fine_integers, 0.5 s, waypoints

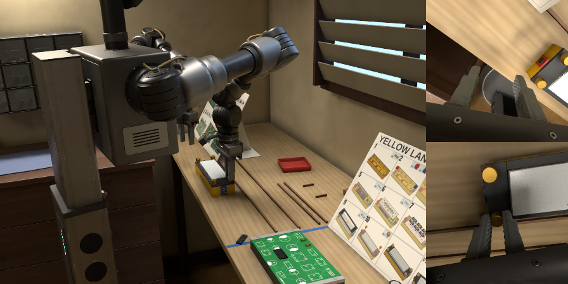R 378 -11 839, 0 0 -100, 14 99 0, 17. L 369 303 881, 0 0 -100, 21 -98 0, 47. Base. Camera -287 -1177 1415, 44 84 -32, 88 -48 -6
37750,-1071,83918,2128,31314,-21,1654,36921,30303,88069,-31231,-3271,-2,4690,0,0,0

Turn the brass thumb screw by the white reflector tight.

37768,-1066,83907,19564,24584,7,36,36931,30298,88065,-31227,-3269,-5,4690,-5,0,-6
